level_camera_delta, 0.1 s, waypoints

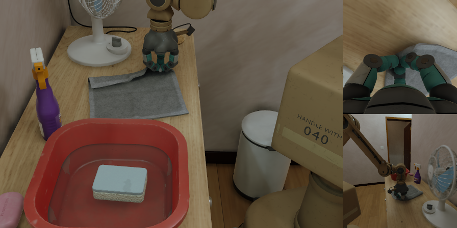R -17 582 1009, 0 100 0, -1 0 -100, 5, tips 0 -14 113, 11 6 113, -11 6 113. Camera 624, 2 60 80, 100 -3 0

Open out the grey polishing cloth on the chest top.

R500500499500500500551t500475506i524514507m475514506
